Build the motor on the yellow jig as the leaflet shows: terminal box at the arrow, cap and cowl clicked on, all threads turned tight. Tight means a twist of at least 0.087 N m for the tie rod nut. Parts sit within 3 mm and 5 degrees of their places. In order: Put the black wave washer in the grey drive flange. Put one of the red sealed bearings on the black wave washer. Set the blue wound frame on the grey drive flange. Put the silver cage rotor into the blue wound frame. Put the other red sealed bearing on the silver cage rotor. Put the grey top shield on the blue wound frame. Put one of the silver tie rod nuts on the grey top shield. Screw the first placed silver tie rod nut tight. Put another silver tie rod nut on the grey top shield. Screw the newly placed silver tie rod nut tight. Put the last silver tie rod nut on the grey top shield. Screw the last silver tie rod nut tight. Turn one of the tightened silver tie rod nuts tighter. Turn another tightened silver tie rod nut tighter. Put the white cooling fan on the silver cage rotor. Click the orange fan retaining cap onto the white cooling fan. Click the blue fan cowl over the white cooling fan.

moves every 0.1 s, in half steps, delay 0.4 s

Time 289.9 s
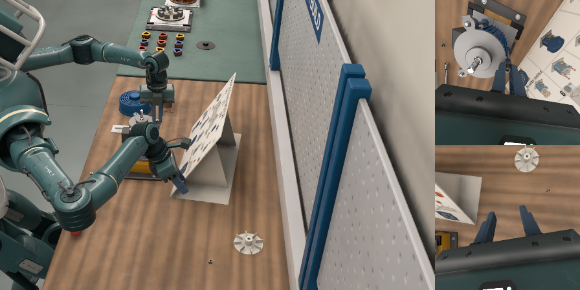C535 R492763571549586512523500403044e432723497 L466763653501600500600499505009e401718690

L500500500500610500500
L498500500500610500500
L498500500500612500500
L498500500500612500500
L500500500500612500500
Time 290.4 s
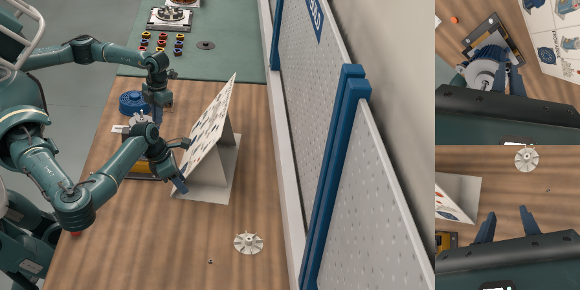C535 R492763571549586512523500403044e432723497 L466763653500600500551500414009e401718690

L500500500500610500500
L500500500500610500500
L498500500500612500500
L498500500500612500500
L500500500500612500500
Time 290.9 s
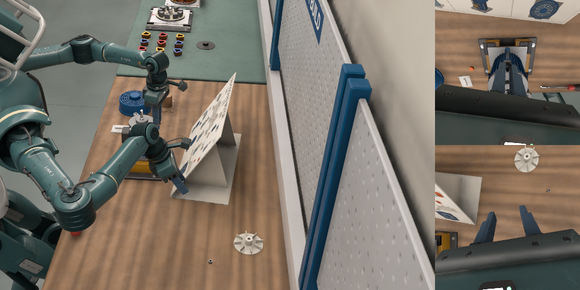C535 R492763571549586512523500403044e432723497 L466763653501600500464500407009e401717690

L500500500500610500500
L500500500500610500500
L500500500500612500500
L500500500500612500500
L500500500500610500500
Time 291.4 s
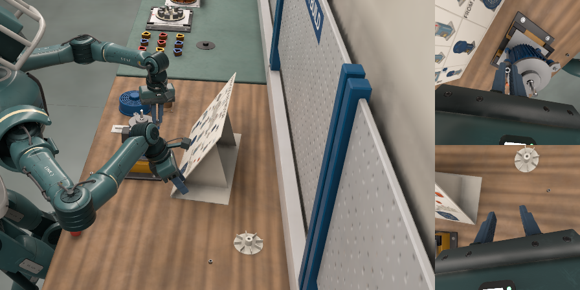C535 R492763571549586512523500403044e432723497 L466763653501600500402501481009e401717690

L500500500500610500500
L500500500500612500500
L500500500500612500500
L500500500500612500500
L500500500500604500500
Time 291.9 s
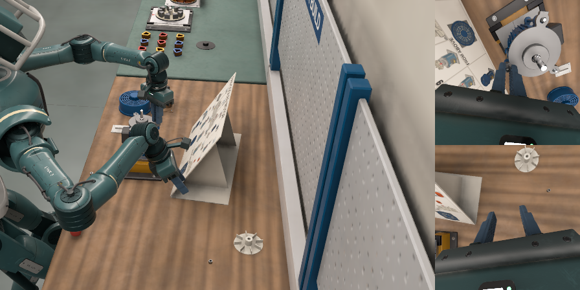C535 R492763571549586512523500403044e432723497 L466763653501600500431501572009e401717690

L500500500500566500500
L500500500500526500500
hold
hold
L500500500500498500510
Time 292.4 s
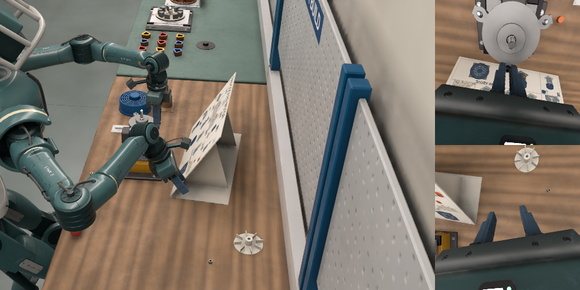C535 R492763571549586512523500403044e432723497 L466763653501600500529500596009e401717690

L500500500500498500509
L500500500500500500500
hold
L500500500500492500500
L500500500500456500500
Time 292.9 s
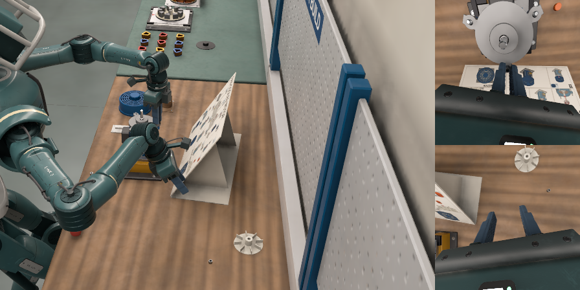C535 R492763571549586512523500403044e432723497 L466763653500600500533500594014e401717690

L500500500500416500500
L500500500500394500500
L500500500500388500500
L500500500500388500500
L500500500500388500500
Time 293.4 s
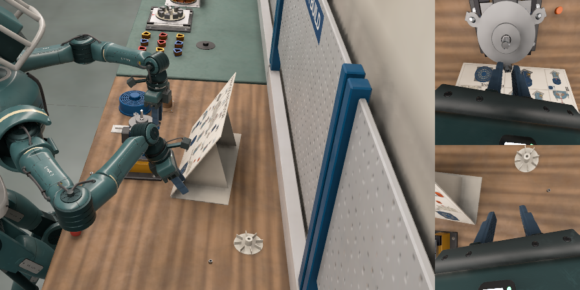C535 R492763571549586512523500403044e432723497 L466763653501600500513500599018e401717690

L500500500500388500500e498506502
L500500500500390500500
L500500500500390500500
L500500500500388500500
L500500500500388500500
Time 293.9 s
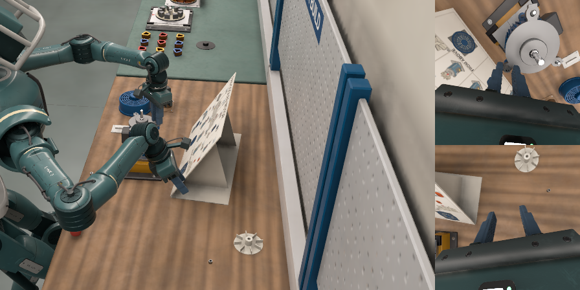C535 R492763571549586512523500403044e432723497 L466763653501600500430500572018e401717690

L500500500500390500500
L500500500500390500500
L500500500500388500500
L500500500500388500500
L500500500500388500500
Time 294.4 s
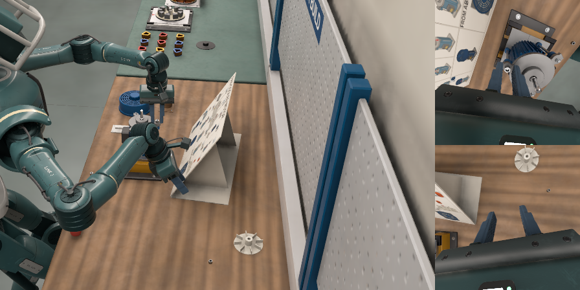C535 R492763571549586512523500403044e432723497 L466763653500600500402501479018e401718690

L500500500500390500500
L500500500500390500500e498506502
L500500500500388500500
L500500500500388500500
L500500500500388500500
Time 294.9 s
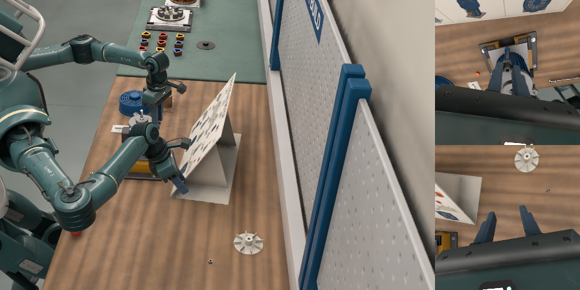C535 R492763571549586512523500403044e432723497 L466763653500600500465500406018e401717690

L500500500500390500500
L500500500500390500500
L500500500500388500500
L500500500500388500500
L500500500500396500500
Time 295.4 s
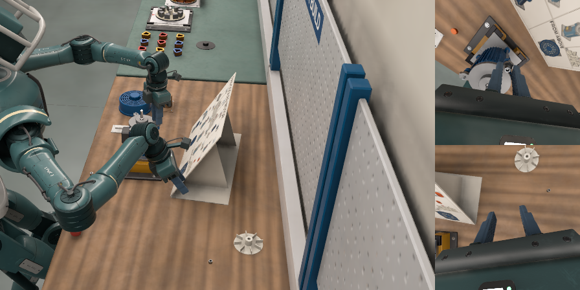C535 R492763571549586512523500403044e432723497 L466763653501600500568499427018e401718690

L500500500500434502500
L500500500500474502500
L500500500500496500500
L500500500500500500482
hold
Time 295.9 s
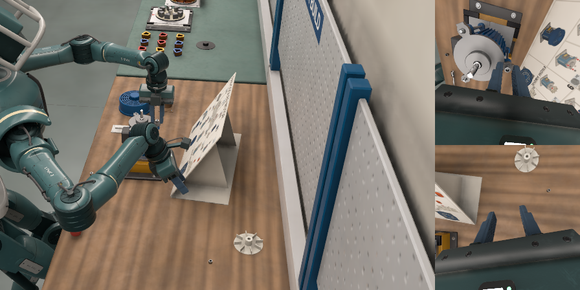C535 R492763571549586512523500403044e432723497 L466763653501600500600499507018e401718690

hold
hold
L500500500500508498500
L500500500500546498500
L500500500500586500500
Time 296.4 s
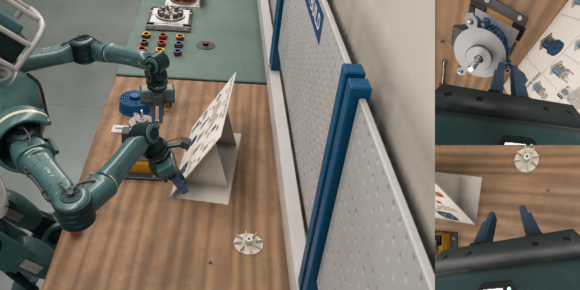C535 R492763571549586512523500403044e432723497 L466763653500600500598500519010e401718690

L500500500500606500500
L500500500500610500500
L498500500500610500500
L498500500500610500500
L498500500500610500500
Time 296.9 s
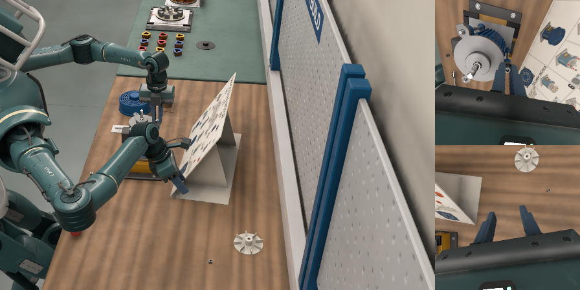C535 R492763571549586512523500403044e432723497 L466763653501600500599499487009e401718690

L498500500500610500500
L498500500500610500500
L498500500500610500500
L498500500500612500500
L498500500500612500500
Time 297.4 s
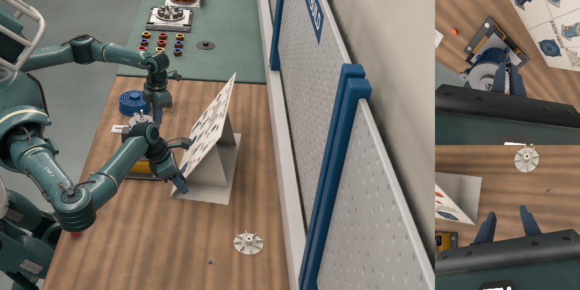C535 R492763571549586512522500403044e432723497 L466763653501600500543500410009e401717690

L498500500500610500500
L498500500500610500500
L498500500500610500500
L498500500500610500500
L498500500500610500500
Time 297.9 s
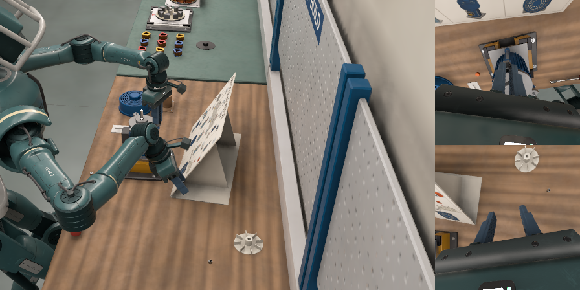C535 R492763571549586512523500403044e432723497 L466763653501600500447500415009e401717690

L500500500500610500500
L500500500500612500500
L500500500500612500500
L500500500500610500500
L500500500500602500500
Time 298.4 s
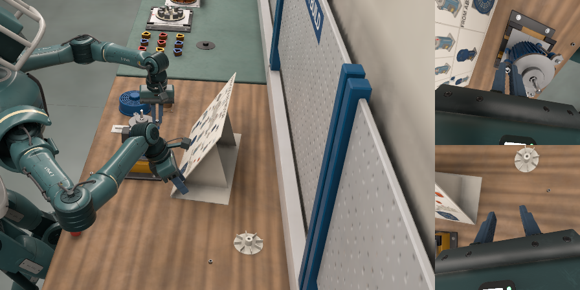C535 R492763571549586512523500403044e432723497 L466763653501600500400501498009e401718690

L500500500500566500500
L500500500500526500500
hold
hold
L500500500500500500511
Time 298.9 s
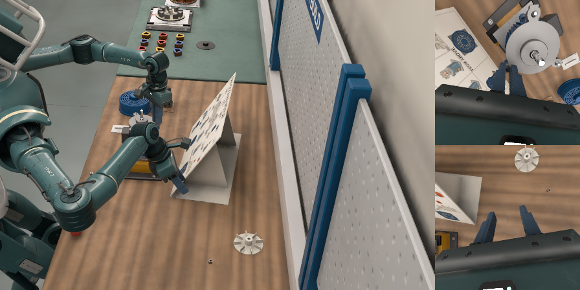C535 R492763571549586512523500403044e432723497 L466763653500600499443501582009e401718690

hold
hold
hold
hold
hold
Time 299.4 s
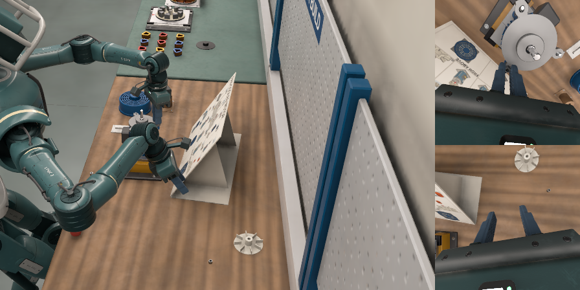C535 R492763571549586512523500403044e432723497 L466763653500600499453501588014e401718690

R504506492500506500500 L500498500500468500500
R509516480500512500494 L500498500500436500500
R516534461500518500500 L500498500500420500500
R525550445500520500491 L500498500500420500500
R530562434500522500500 L500498500500420500500
R532568428500520500495 L500494500500426500500
R534570428500520500500 L500480500500452500500
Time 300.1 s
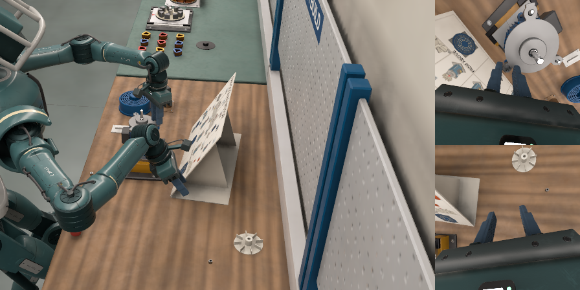C535 R493764569550586510518500402042e432723497 L466763653500600499435501576020e401717690

R532572430500520500497 L500464500500480500500
R530572436500520498500 L500454500500492500500
R525568443500520498500 L498452502498488502500
R516554461500518500500 L494456506496476502500
R509538476500514500500 L489464509492466500500
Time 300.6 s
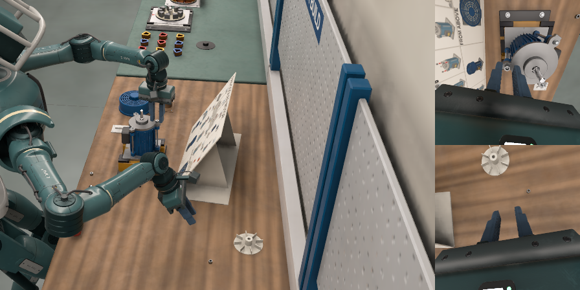C535 R501780552550586501500501400028e426724493 L466761653501600500402501522020e401716690

R505518490 L485470517492464500500
L481474523492462500500e484498535
R500500500 L477478527492462500500e482506541
L472482533492462500500e473506549
L468486538492462500500
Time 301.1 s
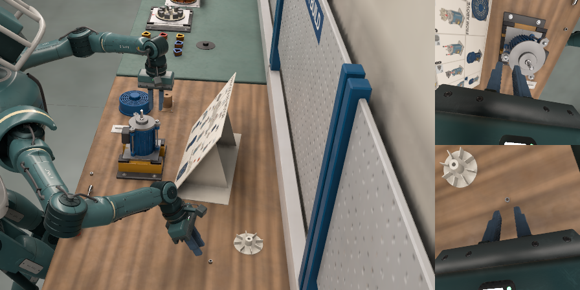C535 R506796540550586493484501401025e427725494 L465749654501600497400501504020e400711691

L464490542492462498500
L459494546494462498500
L457498550494462498500
L455500554492462498500
L453504558492462498500
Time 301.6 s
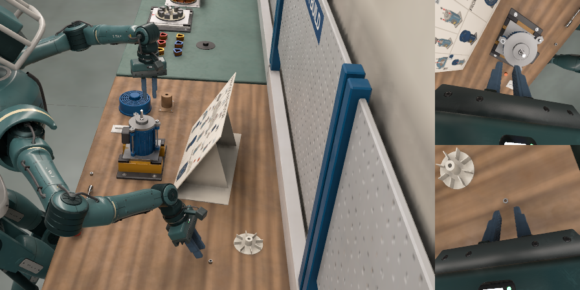C535 R506797539550586492483501401025e428725494 L458744662504599490405501470020e394711702

L451506559494462496500
L449510561494462496500
L446512565494462496500
L446514567494462496500
L446516567496462494500
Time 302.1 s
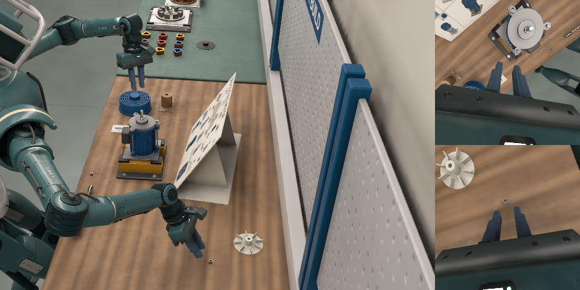C535 R506797539550586492483501401025e428725494 L447743675511598486421500439020e380714719

L446516569496462494500
L444516569496464494500
L444518569496464494500
L446520569498462494500
L446522569498462494500
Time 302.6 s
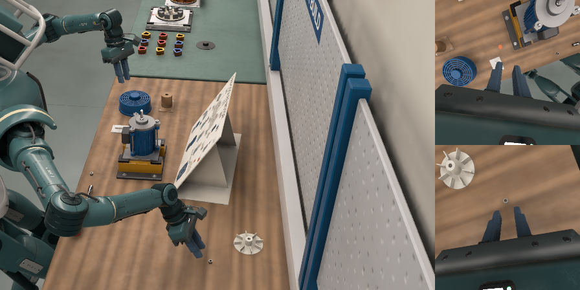C535 R506797539550586492483501401025e428725494 L433747692521597487447500415020e359719732

L446522567498462494500
L448522565498462494500
L450520563500462492500
L453520561500462492500
L453520559500462494500
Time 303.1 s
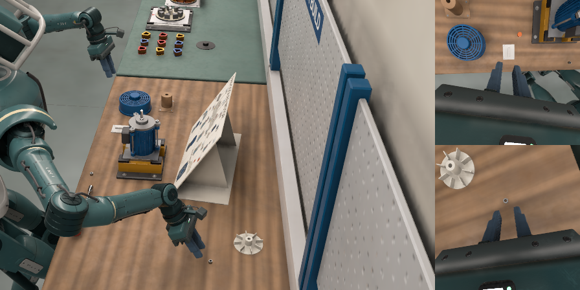C535 R506797539550586492483501401025e428725494 L417752712532595494482500402020e329724737

L457520558500462494500
L459518552502462492500
L463516548502462492500
L466514544502462494500
L470514540502462494500
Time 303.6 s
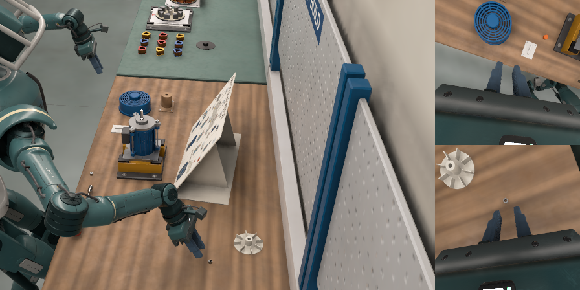C535 R506797539550586492483501401025e428725494 L404757729538592506517500401020e310724734

L474512535504462494500
L478510529504462494500
L485508521504464494500
L489504515504466494500
L493502512504474496500
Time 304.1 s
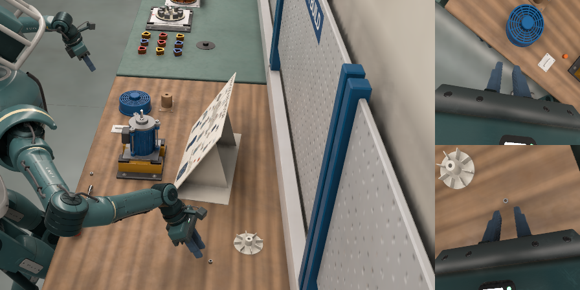C535 R506797539550586492483501401025e428725494 L396761740539590520546499411020e300723731

L496500506504482498500
L498500502
hold
hold
R510508499500504500500
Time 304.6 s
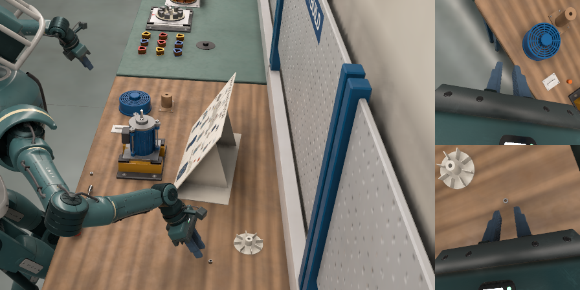C535 R506797539550586492483501401025e428725494 L392763745535587535571499430020e298723730

R522514497500510500500
R530520498500514500500
R532520496500512500500
R526520495500508500500
R516518497
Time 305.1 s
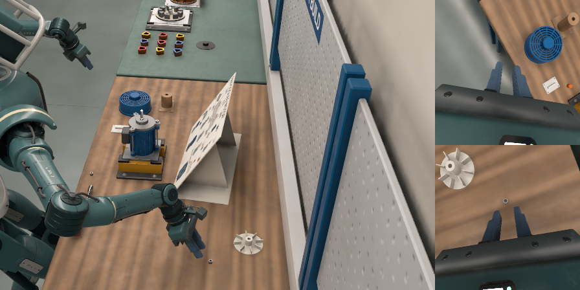C535 R508798539550586491481501402025e430725495 L392763746534586537574500432020e298723730

R510518499
R508516496
R506510498
hold
hold
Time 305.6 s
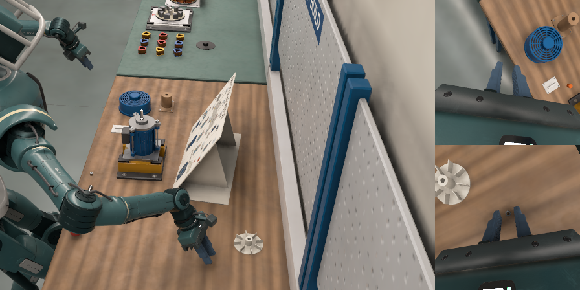C535 R514802538549586488474501404025e435727499 L392763746534586537574500432020e298723730

R500500500500500500475
hold
hold
hold
hold
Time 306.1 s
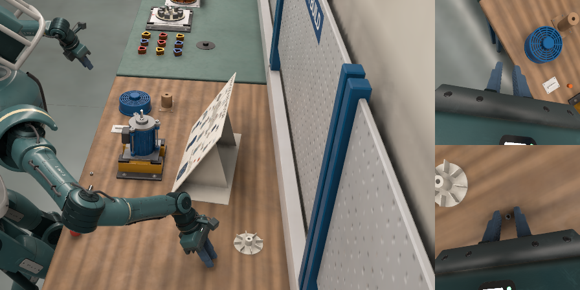C535 R515805538549586488474501403025e436727500 L392763746534586537574500432020e298723730

hold
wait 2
R500486502500496500500
R496472508500492500500
R487456521500484500500
R478446539500476500500
